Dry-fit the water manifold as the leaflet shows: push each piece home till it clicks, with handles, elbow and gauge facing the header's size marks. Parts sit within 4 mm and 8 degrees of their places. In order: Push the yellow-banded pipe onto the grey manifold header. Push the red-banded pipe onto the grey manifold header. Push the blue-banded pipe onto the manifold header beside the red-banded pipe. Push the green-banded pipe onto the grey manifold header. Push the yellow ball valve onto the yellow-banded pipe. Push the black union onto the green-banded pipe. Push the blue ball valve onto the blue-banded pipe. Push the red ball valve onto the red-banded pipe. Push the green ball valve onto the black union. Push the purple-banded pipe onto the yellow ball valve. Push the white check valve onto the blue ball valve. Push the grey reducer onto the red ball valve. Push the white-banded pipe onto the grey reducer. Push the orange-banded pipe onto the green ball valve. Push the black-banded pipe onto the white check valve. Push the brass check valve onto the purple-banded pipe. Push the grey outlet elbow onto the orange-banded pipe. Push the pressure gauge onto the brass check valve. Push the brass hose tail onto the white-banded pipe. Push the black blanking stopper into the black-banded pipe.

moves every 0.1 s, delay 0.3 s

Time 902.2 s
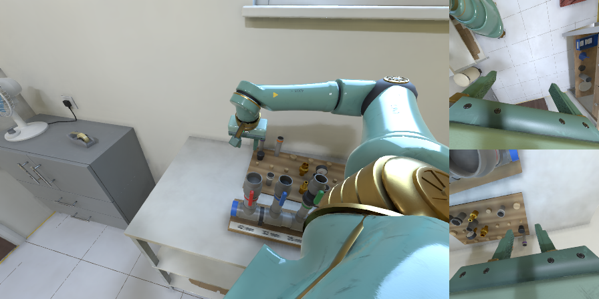C540 R525600378510594532404500528045e588540338 L371531155500600499430499428110e400500216 E454540

R522521548504501499500
R522521547504501500500
R522522547504501500500
R522521547504500499500e483501510
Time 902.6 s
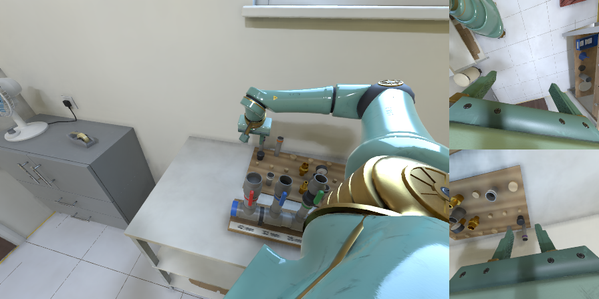C540 R534609398512593536404501529045e586542339 L371531155500600499430499428110e400500216 E454540

R522521547504501499500e478501511
R522520547505501499500
R521520545504501499500
R518518540504500500500
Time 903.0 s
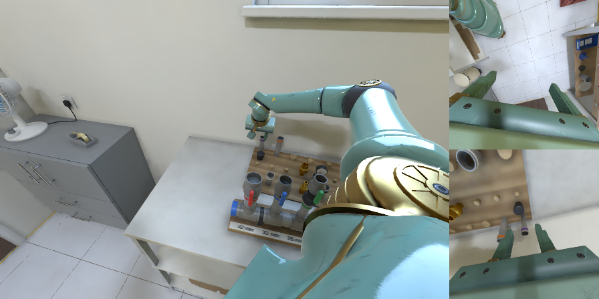C540 R544619418514591540405501531045e579543344 L371531155500600499430499428110e400500216 E454540

R514514532504500500500
R507507517
hold
hold
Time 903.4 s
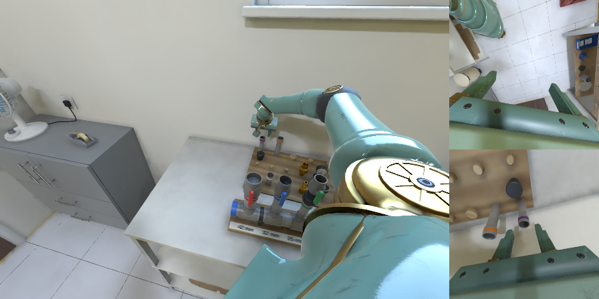C540 R552627434515589544405500532045e567549348 L371531155500600499430499428110e400500216 E454540

R500499500
R500502501
R500513501500501500500
R500524501
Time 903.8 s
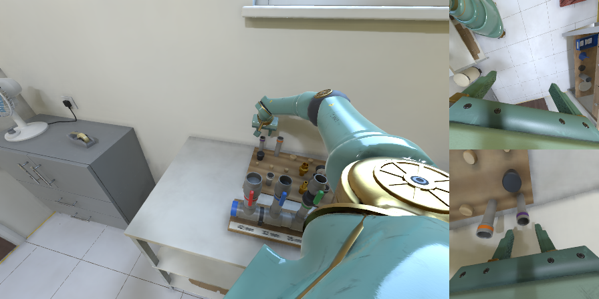C540 R552627436515588545405500532045e565550348 L371531155500600499430499428110e400500217 E454540

R500526501
R500521501
R500511500
R501503499
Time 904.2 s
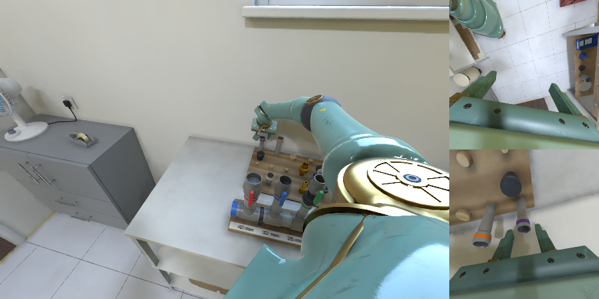C540 R552635436515588544405500532045e560556349 L371531155500600499430499428110e400500217 E454540

hold
R500500500500500500460
R500500500500500500460
R500500500500500500460
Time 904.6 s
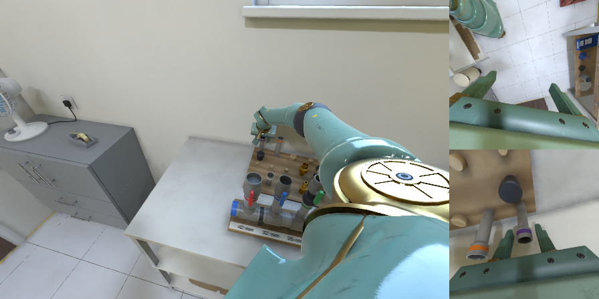C540 R552638436515588545405500533045e558558349 L371531155500600499430499428110e400500217 E454540

R500499499500500500490
R500497499500500500490
R500485500500500500490
R499472499
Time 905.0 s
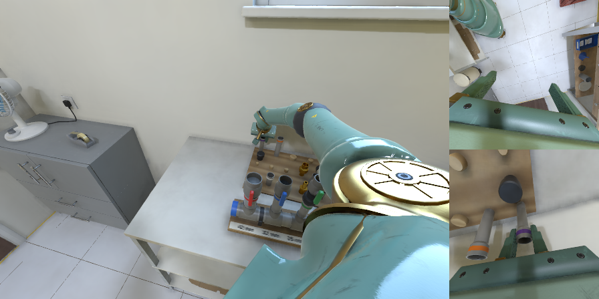C540 R552638436515588544405500533028e558558349 L371531155500600499430499428110e400500217 E454540

R492463489500499500500
R483461479
R475465470500498500500
R469472464499497500500
